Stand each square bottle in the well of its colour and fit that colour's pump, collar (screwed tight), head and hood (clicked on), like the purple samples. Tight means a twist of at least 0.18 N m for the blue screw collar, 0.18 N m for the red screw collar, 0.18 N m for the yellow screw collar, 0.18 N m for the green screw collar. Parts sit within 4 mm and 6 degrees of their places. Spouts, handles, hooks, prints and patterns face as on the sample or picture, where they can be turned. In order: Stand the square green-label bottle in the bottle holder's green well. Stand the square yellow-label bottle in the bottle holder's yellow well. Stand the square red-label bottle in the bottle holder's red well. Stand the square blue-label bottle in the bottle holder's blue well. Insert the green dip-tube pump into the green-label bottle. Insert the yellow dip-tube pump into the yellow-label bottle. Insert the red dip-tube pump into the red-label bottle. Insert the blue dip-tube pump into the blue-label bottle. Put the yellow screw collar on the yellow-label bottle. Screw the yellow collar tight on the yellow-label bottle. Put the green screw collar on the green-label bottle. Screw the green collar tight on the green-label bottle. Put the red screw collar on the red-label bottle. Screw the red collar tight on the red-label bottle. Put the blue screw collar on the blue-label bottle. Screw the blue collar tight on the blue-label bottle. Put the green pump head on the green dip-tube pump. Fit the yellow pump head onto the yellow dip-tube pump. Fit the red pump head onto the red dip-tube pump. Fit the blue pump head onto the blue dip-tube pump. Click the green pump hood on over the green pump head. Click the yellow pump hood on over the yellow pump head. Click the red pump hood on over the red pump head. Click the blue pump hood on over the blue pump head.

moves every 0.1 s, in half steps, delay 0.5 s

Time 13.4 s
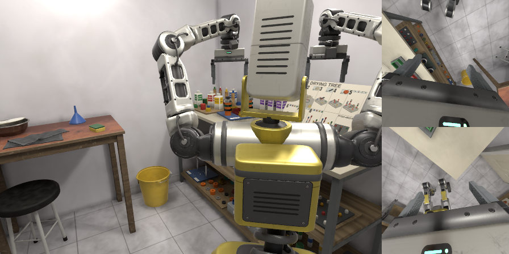C517 R625532480500600500598500480110e643500414 L538531492500600500402500520110e484497448

hold
R500496500 L500496500
R500488500e500488500 L500488500e500488500
R500476500e500474500 L500476500e500474500
R500466500e501462498 L500466500e500462500
R500456500e500458500 L500456500e500458500
R500446500e496456503 L500446500e504456500
R500448500e496458503 L500448500e504458500
R500456500e499458502 L500456500e502460501
R500460500e500458500 L500460500e500458500
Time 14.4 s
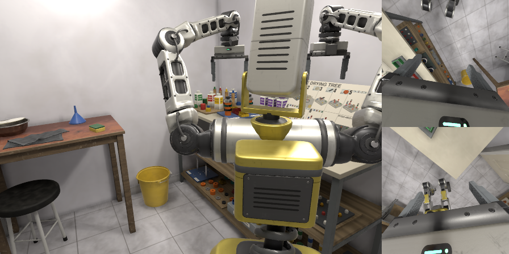C517 R625528480500600500598500480110e643498414 L538527492500600500402500520110e484494448

R500462500e501458498 L500462500e498458499
R500460500e500458500 L500460500e500458500
R500458500e500458500 L500458500e500458500
R500456500e500458500 L500456500e500458500
R500460500e502458501 L500460500e499458502
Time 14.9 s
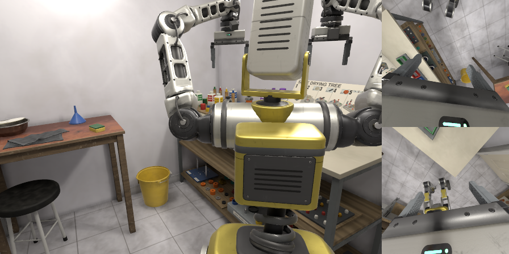C517 R625514480500600500598500480110e642484414 L538513492500600500402500520110e485481448

R500458500e500458500 L500458500e499458502
R500458500e500458500 L500458500e500458500
R500458500e500458500 L500458500e500458500
R500460500e500458500 L500460500e500458500
R500460500e500458500 L500460500e500458500
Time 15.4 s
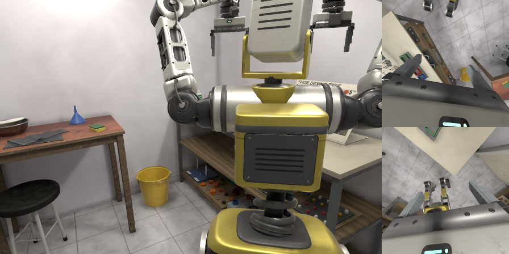C517 R625503480500600500598500480110e642473414 L538502492500600500402500520110e485469448

R500460500e500458500 L500460500e500458500
R500464500e503460499 L500464500e497458501
R500476500e505464498 L500476500e496464500
R500488500e504480497 L500488500e496480500
R500496500
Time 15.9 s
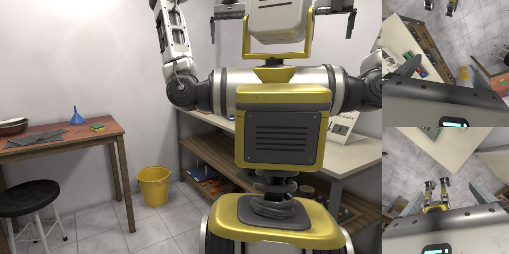C517 R625492480500600500598500480110e642462414 L538491492500600500402500520110e485458448

hold
hold
hold
B500500502
B500500510
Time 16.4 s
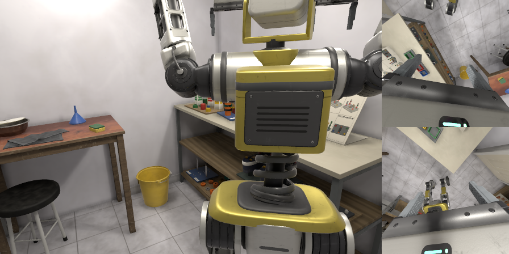C517 R625487480500600500598500480110e643455414 L538486492500600500402500520110e484451449

B500500523
L497500501 B500500538
R497500501 B500500551
B500500561
R497500501 L498500499 B500500569
B500500574
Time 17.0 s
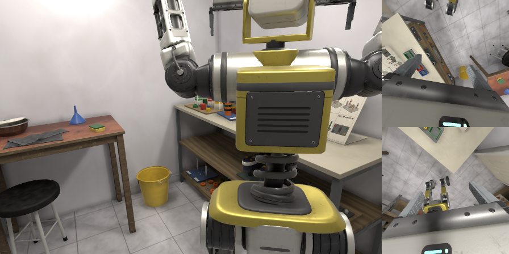C517 R622487482500600500599500483110e642455417 L535485491500600500401500517110e482451447

B500500575
B500500573
B500500568
B500500561
B500500550
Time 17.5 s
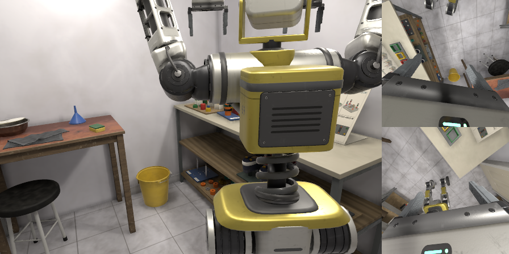C517 R599487497500600500600500506110e634455437 L513486485500600500400500494110e471451430

B500500538
B500500523
L502498501 B500500509
R504500500 L504498502 B503500501
L504500502 B509500499
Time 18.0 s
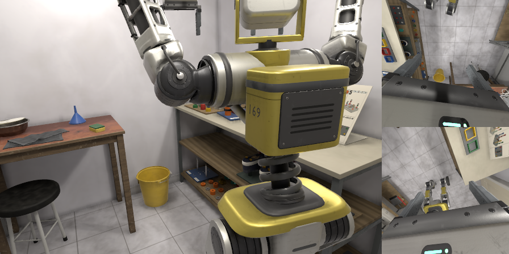C517 R573487505500600500596500530110e620455456 L491486474500600500404500471110e464451410

R501500503 B516500500
B522500500
B528500500
B533500500
L499500502 B538500500
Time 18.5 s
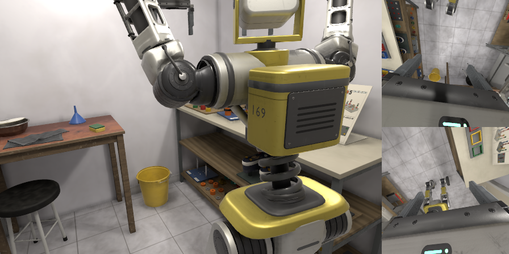C517 R568487507500600500594500534110e617455459 L488485472500600500406500467110e464451407

B543500500
B549500500
B554500500
B558500500
B561500500
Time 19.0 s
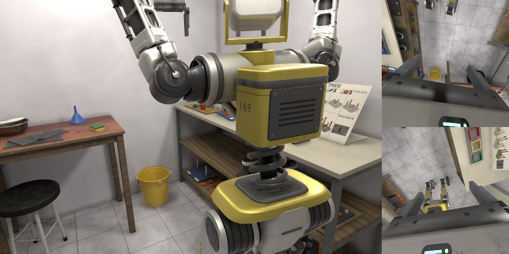C517 R563487522500600500594500533110e612455475 L483485487500600500406500467110e458451423

B564500500
B567500500
B570500499
B572500499
B574500500
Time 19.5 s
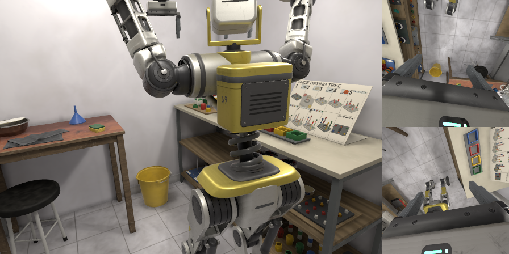C517 R553487550500600500594500533110e602455502 L473485515500600500406500467110e449451450

B575500500
B575500500
B575500500
B574500500
B574500500
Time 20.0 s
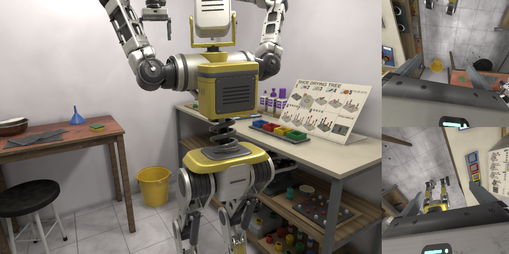C517 R541487585500600500594500533110e590455537 L461485550500600500406500467110e436451486

B572500500
B570500500
B567500499
B565500499
B562500500
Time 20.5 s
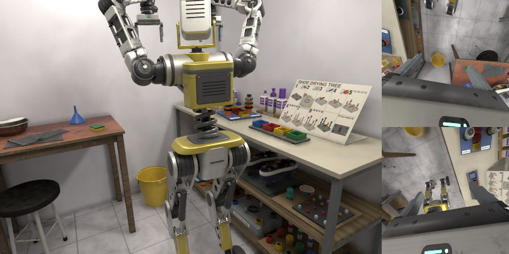C517 R528487623500600500594500533110e577455575 L447485588500600500406500467110e423451523

B558500500
B553500500
B548500500
B543500500
B539500500
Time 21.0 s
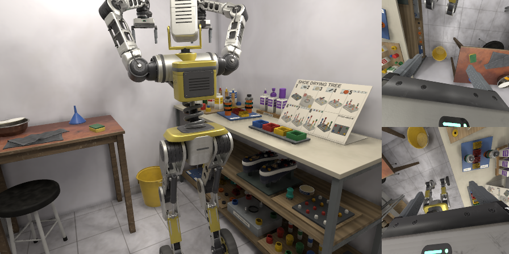C517 R516487657500600500594500533110e565455609 L436485622500600500406500467110e411451557

B533500500
B527500500
B521500500
B516500500
B510500500
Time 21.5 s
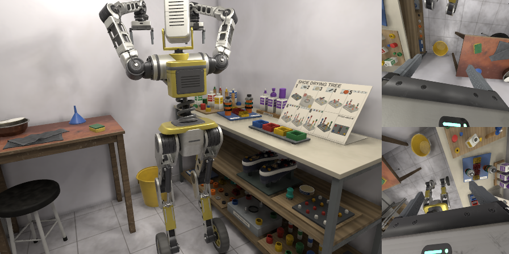C517 R508487680500600500594500533110e557455632 L427485646500600500406500467110e403451581

B504500499
B500500495
B499500487
B500500478
B501500470
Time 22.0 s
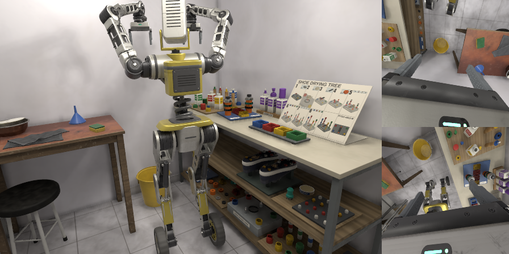C517 R504487690500600500594500533110e553455643 L424485656500600500406500467110e399451591

R502500501 B501500461
L502500501 B500500453
B500500446
R503500499 B500500440
B500500434
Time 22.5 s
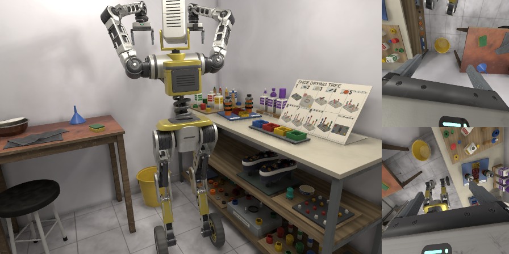C517 R511487689500600500596500528110e557455638 L429485659500600500404500473110e400451596

B500500429
R501500498 B500500424
B500500421
B500500418
B500500417
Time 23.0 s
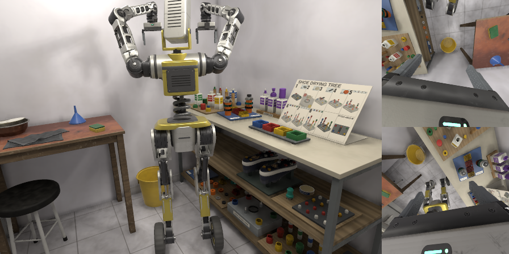C517 R534487681500600500600500507110e569455622 L447485669500600500400500493110e407451613

L503500499 B500500416
B500500416
L500500500 B500500417
B500500420
B500500423
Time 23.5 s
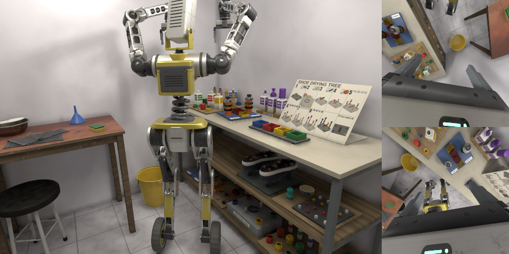C517 R563487662500600500598500478110e579455595 L476485676500600500403500522110e421451634

B500500427
B500500431
B500500437
B500500443
B500500450
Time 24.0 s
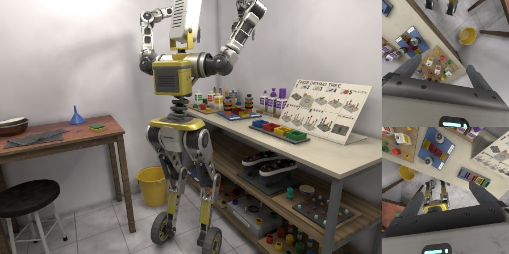C517 R585487635500600500586500450110e581455566 L507485674500600500414500551110e442451651

R499500502 B500500458
B500500466
L497500501 B500500474
R499500502 B500500483
B500500492
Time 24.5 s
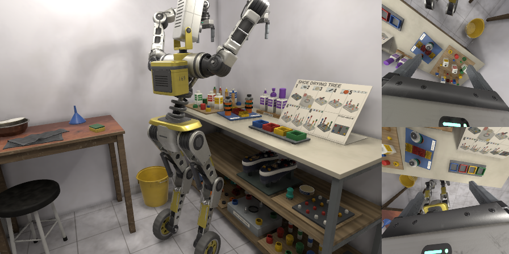C517 R596487610500600500573500432110e576455545 L529485666500600500427500569110e460451658

R499500502 L499500502
hold
hold
hold
L497516519501494498500e491508518
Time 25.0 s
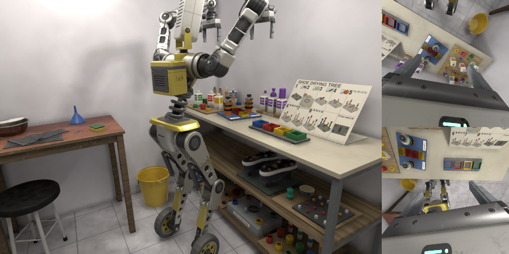C517 R598487601500600500567500426110e573455537 L536485662500600500433500575110e467451660

L493532539504486497462e483520538
L487550561505478496500e477536558
L486562576507472495500e472546567
L484570584508468493500e468542558
L484572588508468493500e467542551
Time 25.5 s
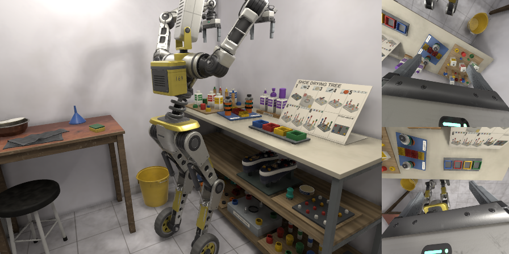C517 R598487601500600500567500426110e573455538 L536486664501600500432500574110e466452662

L482572587510468494500e472544546
L482574587509468496500e476548546
L481572589509468496500e479548541
L481572589511468497500e483546534
L481574589511468497500e487550534
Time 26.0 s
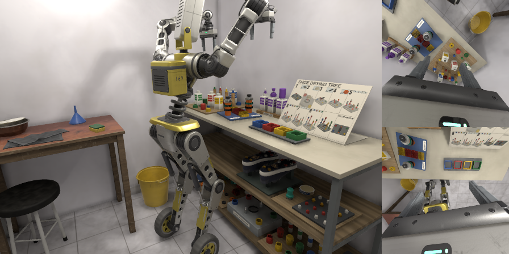C517 R598487601500600500567500426110e573455538 L532503683505600507416500554072e458462677

L482572587511468497500e491554536
L481572589511466497500e495552531
L481572589512466499500e499544524
L479574588512468499500e502548523
L479574588512468499500e508544520
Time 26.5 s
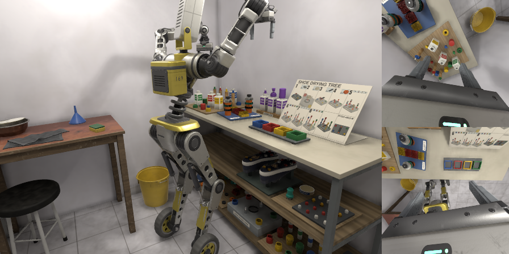C517 R598487601500600500567500426110e573455538 L527522707505598517404500527072e453475687

L479574588511468501500e514540516
L480572587511468501500e520544517
L481574585511468501500e526546515
L480574587511468501500e537540512
L481574585512468504500
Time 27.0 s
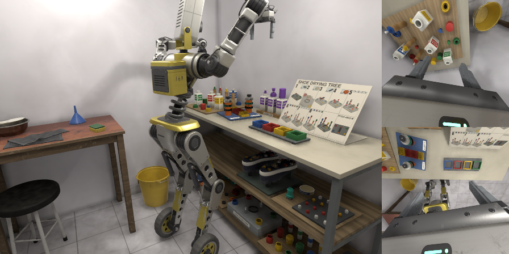C517 R598487601500600500567500426110e573455538 L521542731499596527400500497072e453488694

L482574579512470504500
L485566564508476502500
L490552546506484501500
L496532525
L501516507
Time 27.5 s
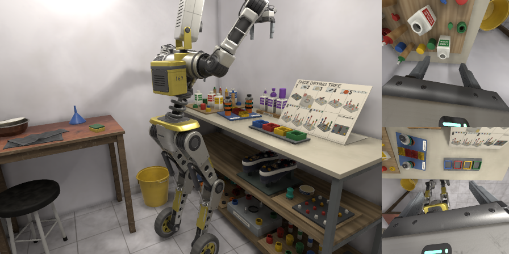C517 R598487601500600500567500426110e573455537 L516562754488593534406499467072e462499698

L503506499
hold
L500502500
hold
hold
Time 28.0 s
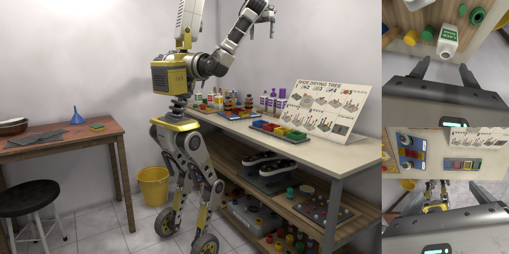C517 R598487601500600500567500426110e573455537 L513574764482591536411500455072e470507698

hold
L502524501500502500500
L502550501500504500500
L502562501500504500500
L500556500
L500540500
